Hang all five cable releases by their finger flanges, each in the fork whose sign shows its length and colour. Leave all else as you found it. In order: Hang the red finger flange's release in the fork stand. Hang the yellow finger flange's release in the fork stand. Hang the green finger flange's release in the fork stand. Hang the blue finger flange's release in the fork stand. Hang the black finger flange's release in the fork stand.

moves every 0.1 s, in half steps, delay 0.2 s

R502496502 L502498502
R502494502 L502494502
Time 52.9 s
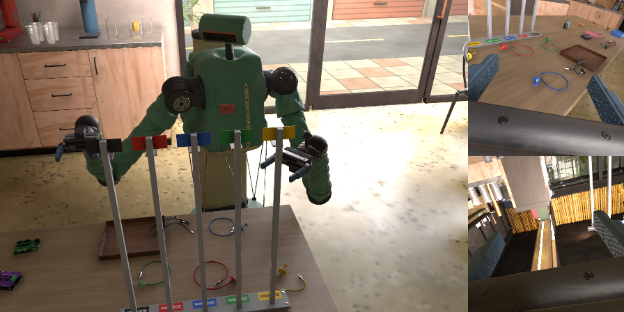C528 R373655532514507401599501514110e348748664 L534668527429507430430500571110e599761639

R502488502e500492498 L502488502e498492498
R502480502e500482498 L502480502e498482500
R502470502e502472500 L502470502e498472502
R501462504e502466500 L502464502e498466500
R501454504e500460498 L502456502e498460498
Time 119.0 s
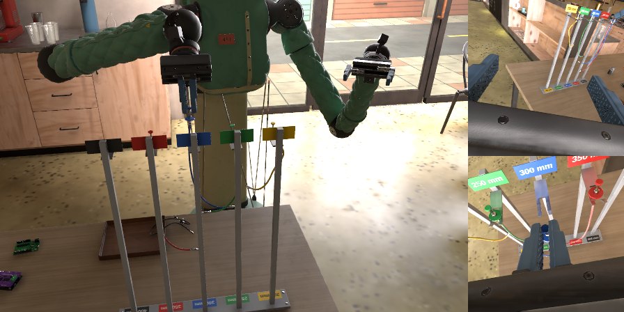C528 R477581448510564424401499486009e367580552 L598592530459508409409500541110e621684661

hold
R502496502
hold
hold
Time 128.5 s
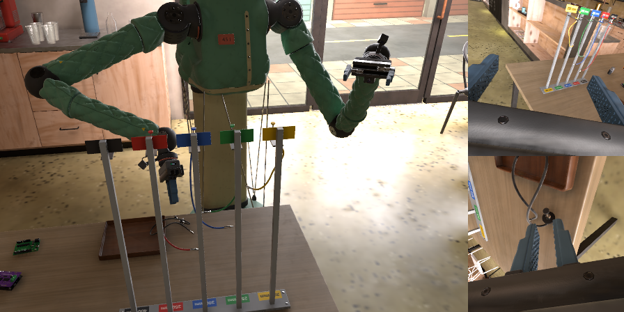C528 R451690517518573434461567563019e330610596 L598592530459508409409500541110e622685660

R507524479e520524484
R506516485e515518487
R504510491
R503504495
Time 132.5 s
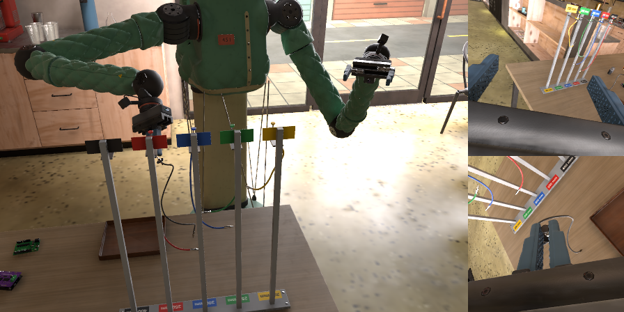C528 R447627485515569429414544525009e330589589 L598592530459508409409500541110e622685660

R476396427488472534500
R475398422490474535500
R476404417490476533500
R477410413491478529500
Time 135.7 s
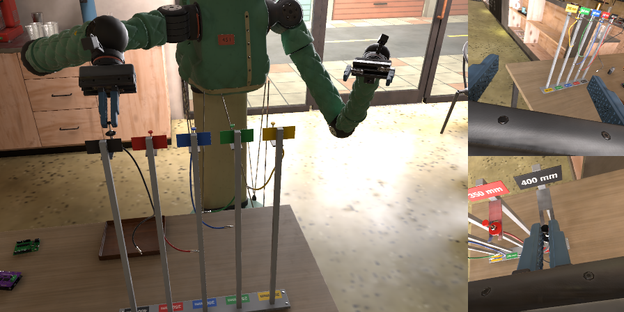C528 R437583433511567426401500485009e350579565 L598592530459508409409500541110e622685660

R504502484
R504506491
R503508497
R502506500
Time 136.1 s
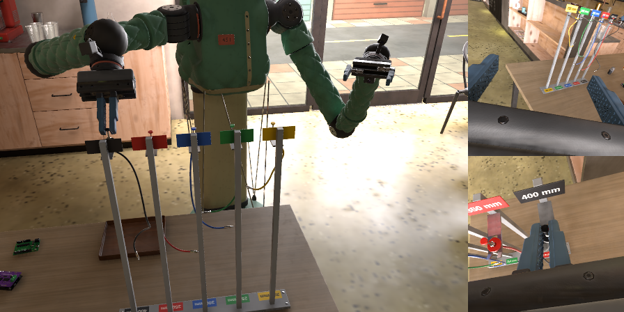C528 R438584427510567426401500486009e354580562 L598592530459508409409500541110e622685661

R501502504
R501500504500500500535
hold
hold
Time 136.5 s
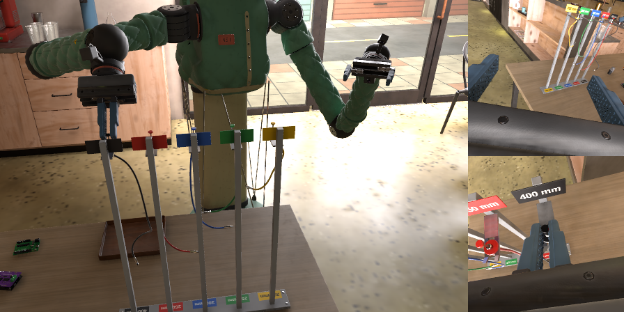C528 R439586427510567426401500486009e354580562 L598592530459508409409500541110e622685661

hold
hold
hold
hold
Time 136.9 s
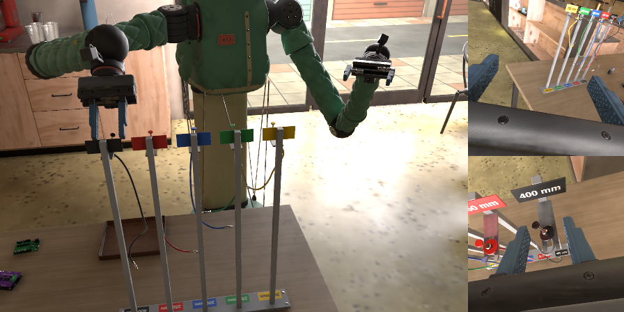C528 R439587427510567426401500486044e354581562 L598592530459508409409500541110e622685661

hold
hold
hold
R501494504
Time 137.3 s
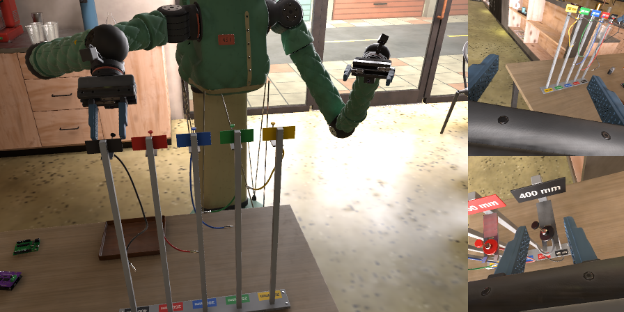C528 R439587427510567426401500486044e354581562 L598592530459508409409500541110e622685661

hold
hold
hold
hold
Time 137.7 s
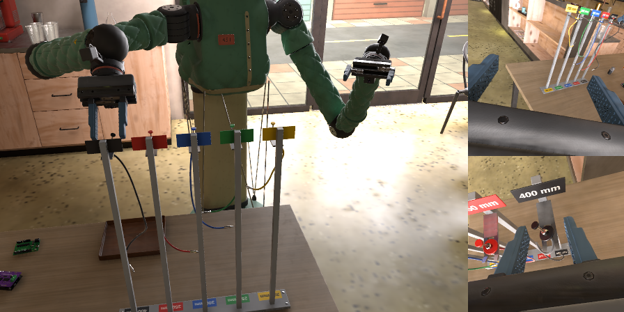C528 R438587427510567426401500486044e354581562 L598592530459508409409500541110e622685661

hold
hold
hold
hold
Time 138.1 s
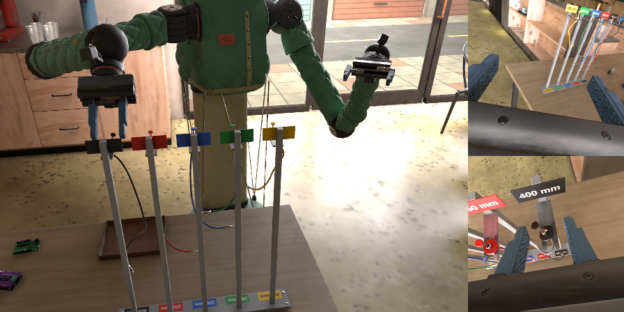C528 R438586427510567426401500486044e354581562 L598592530459508409409500541110e622685661

R502494498500500500490
R503494495500500500478
hold
R502496500
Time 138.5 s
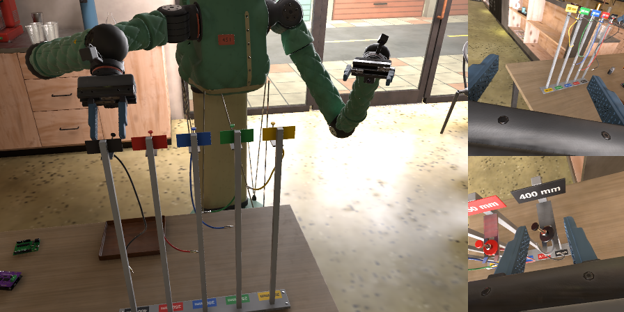C528 R439586426510567426401500486041e354581562 L598592530459508409409500541110e622685661

hold
R501494504498500500478
hold
hold
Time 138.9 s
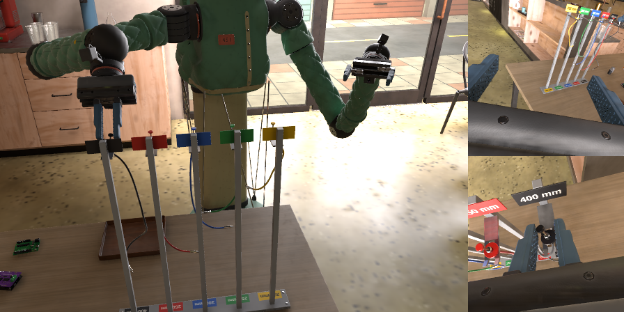C528 R439586425510567426401500486012e355581561 L598592530459508409409500541110e622685661

hold
hold
hold
hold
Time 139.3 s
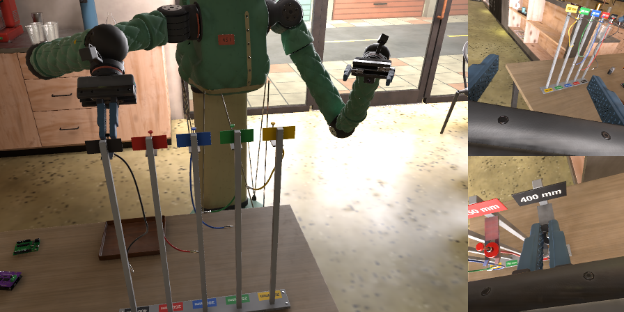C528 R439586426510566426401500486009e355581561 L598592530459508409409500541110e622685661

hold
hold
R499494504496500491500
R499490506490500481500
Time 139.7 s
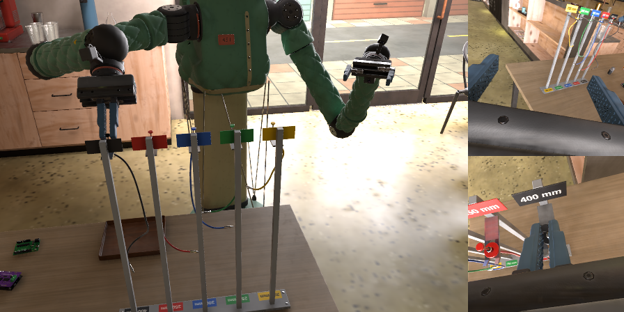C528 R439586426510566426401500486009e355581561 L598592530459508409409500541110e622685661

R494488507486500472500e479516520
R494484507483500467500e476518523
R490482508480500461500e470524530
R490484510479500456500e470530532
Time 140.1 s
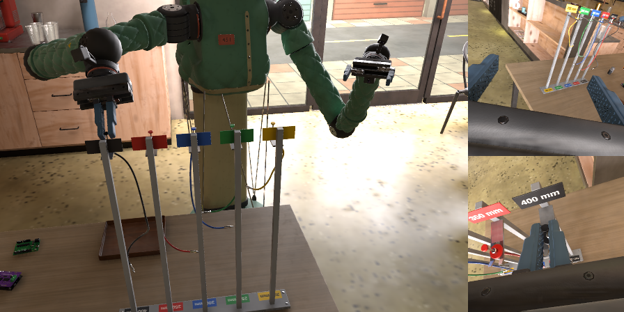C528 R438585426519559422402513486009e351582564 L598592530459508409409500541110e622685661

R487484511478502454500e472528531
R487486511478502454500
R485488511478502454500
R483490511479502456500
